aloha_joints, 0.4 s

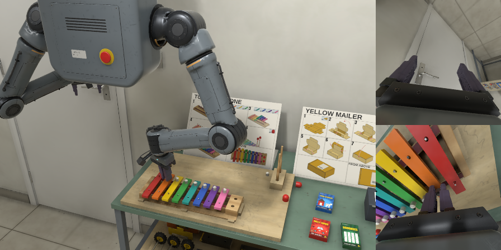R joints -10 31 -75 109 46 -73 57, 145 -107 77, 16 -6 -99, 41 91 1, 13. L joints -26 30 -6 138 32 -90 26, 347 365 312, 39 27 -88, -57 82 0, 94. Torso joints 655. Base. Camera -972 -651 944, 83 33 -46, 36 -93 -3
[-0.456, 0.526, -0.099, 2.404, 0.560, -1.569, 0.446, 1.00, -0.181, 0.540, -1.314, 1.896, 0.807, -1.271, 0.992, 0.13, 0.655, 0.000, 0.000, 0.000]

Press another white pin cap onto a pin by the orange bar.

[-0.456, 0.526, -0.098, 2.407, 0.560, -1.572, 0.446, 1.00, -0.165, 0.547, -1.338, 1.911, 0.833, -1.287, 0.984, 0.00, 0.654, 0.000, 0.000, 0.000]
